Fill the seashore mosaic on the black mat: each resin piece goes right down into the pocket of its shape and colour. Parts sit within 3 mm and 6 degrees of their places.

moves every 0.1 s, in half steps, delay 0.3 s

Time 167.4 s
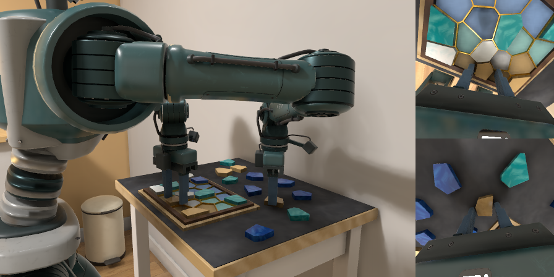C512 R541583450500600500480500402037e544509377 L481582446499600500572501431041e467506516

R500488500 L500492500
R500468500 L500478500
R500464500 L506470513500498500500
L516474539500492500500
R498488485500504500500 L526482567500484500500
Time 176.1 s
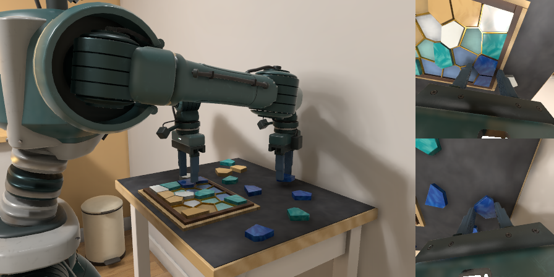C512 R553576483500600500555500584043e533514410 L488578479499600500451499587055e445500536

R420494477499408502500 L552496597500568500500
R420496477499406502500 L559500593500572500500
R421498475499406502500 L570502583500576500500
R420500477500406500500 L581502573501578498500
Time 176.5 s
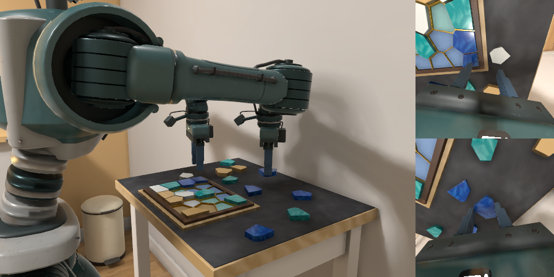C512 R538573479501600501498499600043e537512403 L496575498499600500489500599055e438499539

R420500477500408500500 L593504559503578499500
R420500477499408502500 L597508545503576499500
R421500478497406501500e498492506 L584514528501564498500
R420502477500406500500e497492508 L565520513501546498500
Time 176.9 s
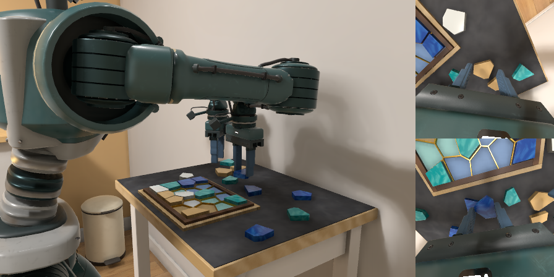C512 R520573473501600501433500574043e538512399 L514576514499600500545501589055e445502536

R420504477500406500500e495498511 L536514504501526498500
R422508477499410502500e493498519
R434512481499426502500e493502519 L501500498e499498497
R452514486500444500500 Le500492500
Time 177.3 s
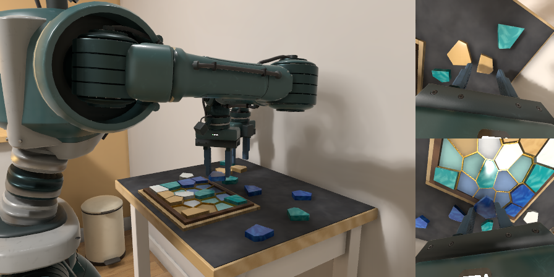C512 R503574468501600500401501512043e538511401 L527579518499600500573501568055e456506528

R475510491500470500500
L501502498
hold
hold
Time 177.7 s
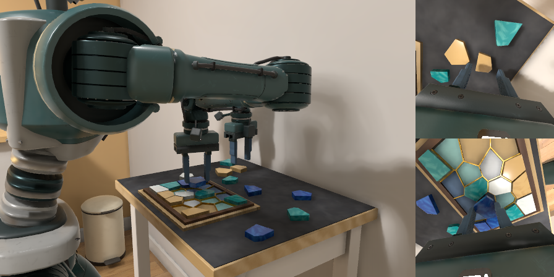C512 R492577465501600500405501469043e536512404 L528579518500600500574500567055e456505528

R499508502500500500500 L500512500500500500496
R499516502500498500500 L500524500
R499518502 L500526500
R499516502 L500522500
R500514500 L500514500
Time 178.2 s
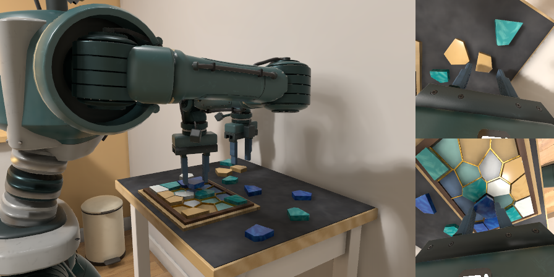C512 R492578465501600500405501469043e536513405 L528581518500600500574500567051e456507528

R500510500
R500506500
R500502500
hold
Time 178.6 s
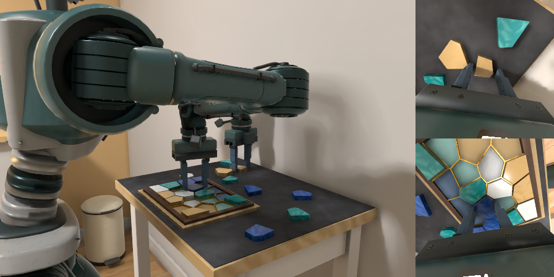C512 R492581465501600500405501468043e536514405 L528585518500600500574500567051e457508527

hold
R500502500500500500510 L500500500499500502484
R500502500500500500505
L500500500
hold
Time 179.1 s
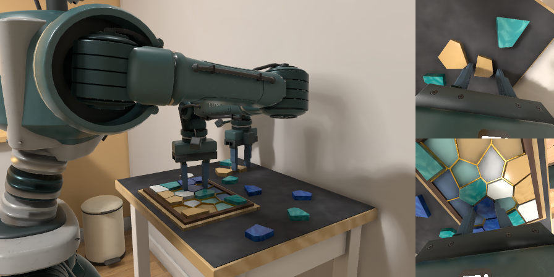C512 R492581465501600500405501468046e536514405 L528585518499600500574501567045e457508527

R500490500 L500488500
R500476500 L500468500
R500474500 L486458496
R500486500 L459462490500502500500
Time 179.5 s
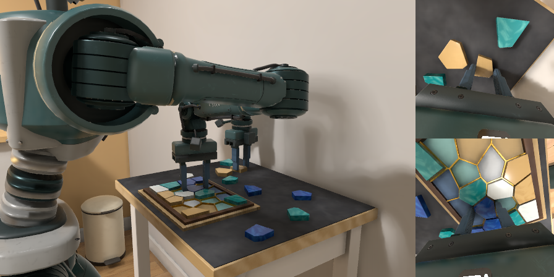C512 R492581465501600500405501468048e536514405 L528584518499600500574501567039e457508527

R513492494500492500500 L427472489500504500500
R534484484500480500500 L398484489500506500500
R560482469500466500500 L383492487500508500500
R581488455500454500500 L377496485499508502500e405482541
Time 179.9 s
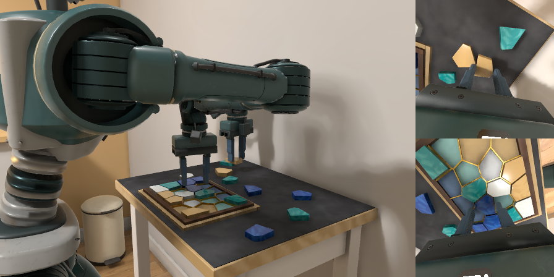C512 R493577464501600500406501466048e537512404 L519576516500600500575500566039e449502533

R593494448500448500500 L381498474499508502500
R597498448500444500500 L389498458499508502500
R597500460498438499500 L405500432501508503500
R594502479498428499500 L431500408501506503500
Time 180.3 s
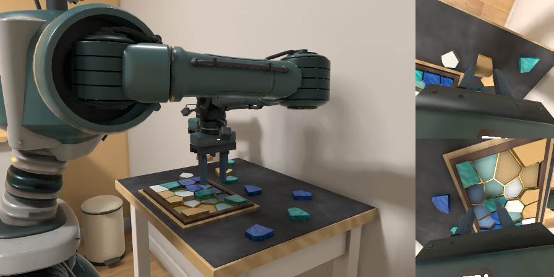C512 R509574456501600500421501438048e542508388 L493574513500600500579499562039e428499543

R574504519500426500500 L457502389499506502500
R541506566500430500500 L481502381499506502500e574498481
R509512586498444499500 L498502380499504502500e600496466
R491518577498462499500 L508502379497504501500e609504451
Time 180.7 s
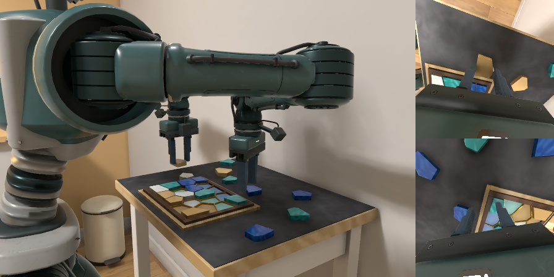C512 R528574452500600500462500408048e544507379 L477574494500600501582500558039e425499544

R488518552501480498500 L517504378e611512438
R492510523 L523504379498504499500e610512425
L529502381
L532504380498502499500
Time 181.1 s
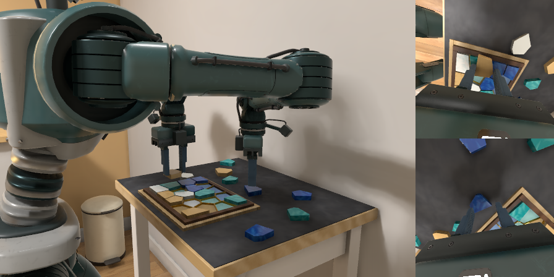C512 R529578468500600499492499400048e541509394 L479575467499600500583500555039e449500533

L529510395
L525514416498502499500
L517514447
L507508478
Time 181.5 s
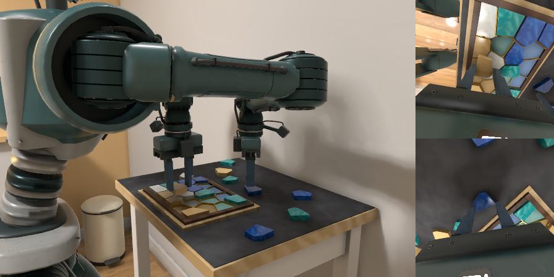C512 R528578468501600500492500400048e540509395 L485576442499600500584501554039e469503513

L502502497500500500500
hold
hold
R500502500500498500518 L502506501
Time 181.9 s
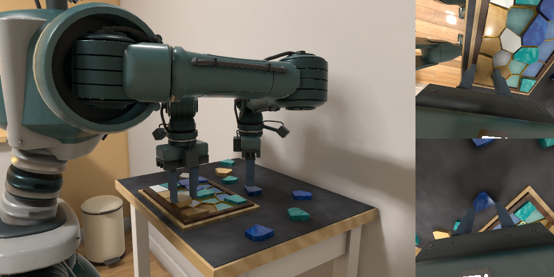C512 R528578468501600500492500400048e540509395 L487578435500600500585500553039e473505507

R498506499 L503514502502500501500
R498514499 L502518501
R499518497 L500516500
R500520500 L500514500
R500518500 L500510500
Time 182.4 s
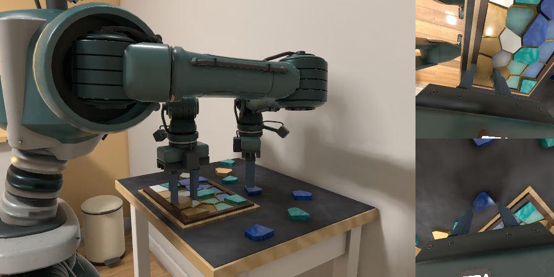C512 R528579468501600500493500400065e540510395 L487580435499600501585500553039e474507506

R500512500
L502502501
hold
hold
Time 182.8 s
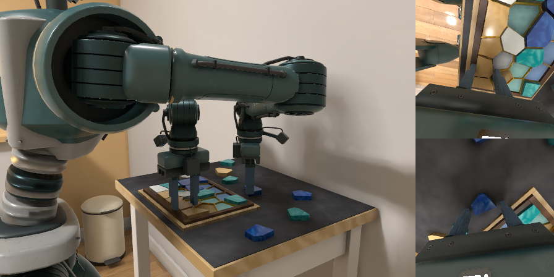C512 R528583468501600500493500400066e540512395 L487582435499600501585501553039e474508506

R500500500499500502484 L500500500500500500510
L500500500500500500505
hold
L500500500
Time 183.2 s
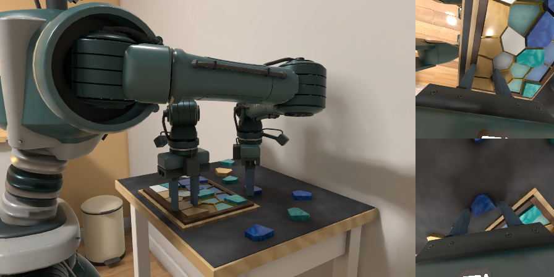C512 R528583468500600500493500400063e540512395 L487582435499600501585501553042e474508506

R500496500 L500498500
R500478500 L500486500
R500462500500504500500 L498472506
R500462493500520500500 L490472527500494500500
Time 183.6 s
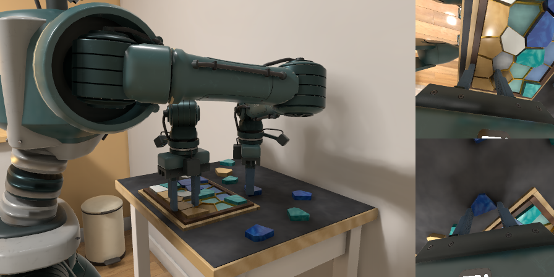C512 R528583468500600500493500400054e540512395 L487582435499600501585501553044e474508506

R498472485500540500500 L483478553500486500500
R497484479500564500500 L475486584500478500500
R493492474500580500500 L471492605500472500500
R490496475500586500500 L472496615500466500500e410484589
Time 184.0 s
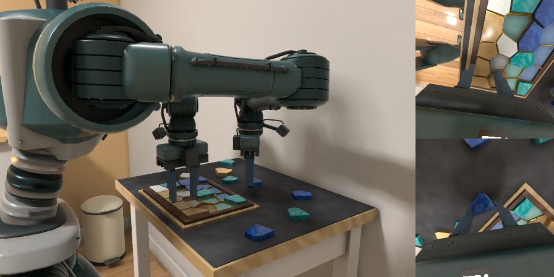C512 R528575466500600500477500403054e541508393 L485577441499600501582501557044e470504512

R487498480500586500500e504494483 L476496615500462500500e401482581
R485498486500586500500 L481498616502456501500
R482498491500588500500 L488500618502450501500
R478502493499588502500 L501502617502440501500
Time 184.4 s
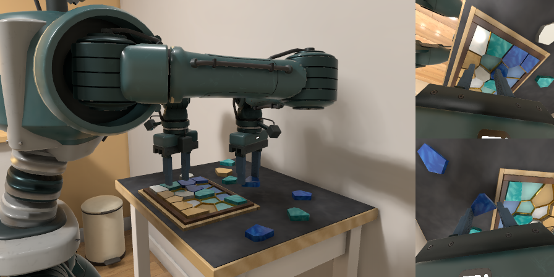C512 R526574461500600500424500435054e542508388 L480575465499600500565501576044e451501532

R477498499500586500500 L519500612500430500500
R472500503500586500500 L538500596500422500500
R469502508500588500500 L556502579502416501500e497496501
R465502513500588500500 L573502556502412501500
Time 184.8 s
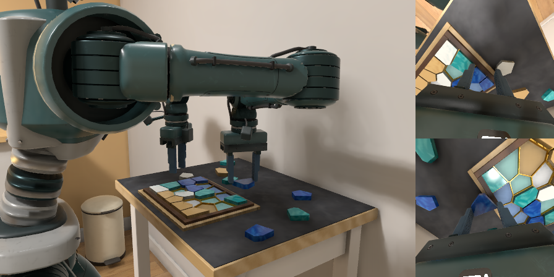C512 R521574460500600500400500495054e542508388 L480575491499600499525501597044e430501543

R465502518500588500500 L586502541503412499500
R462502523500588500500e489504536 L589506531501414498500
R459504526500584500500e488504537 L589508528501416498500
R465508525500570500500e487506535 L574512526501430498500
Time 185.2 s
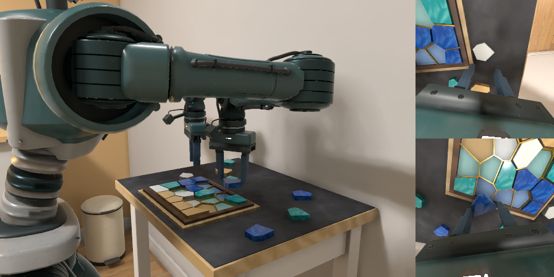C512 R514574462501600500419500558054e541510392 L495576504499600500460500592044e434501541

R474510519502552501500 L553516522500448500500
R484508511502528501500 L527510513501472498500
R493504503500510500500 L508504503
hold
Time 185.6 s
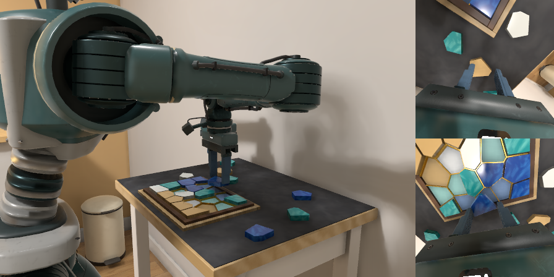C512 R507576468501600500459500591054e538511399 L511579510498600499419499559044e444504536

hold
R503506499 L500502500500502500525
R503514499 L500504500
R500516500499500502500 L501506498
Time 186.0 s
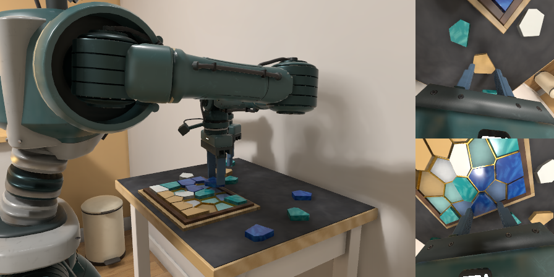C512 R506576468501600500463500593054e538512400 L512579511499600500417499556044e445504536

R500516500 L501506498
R500514500 L500510500
R500510500 L500514500
L500518500
